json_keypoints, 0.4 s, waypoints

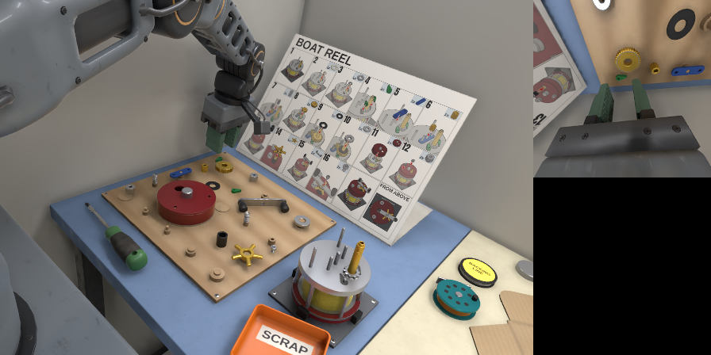R 627 256 48, -1 12 -99, -100 -5 0, 32. Base. Camera 58 -277 455, 70 49 -52, 64 -75 15
{"arm": {"points": [628.0, 240.8, 167.5, 652.7, 257.1, 48.4, 601.0, 254.3, 48.6]}, "base": [0.0, 0.0, 0.000]}

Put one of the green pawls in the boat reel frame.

{"arm": {"points": [628.5, 235.6, 164.6, 652.7, 269.5, 49.2, 600.9, 266.7, 49.2]}, "base": [0.2, 0.0, 0.000]}
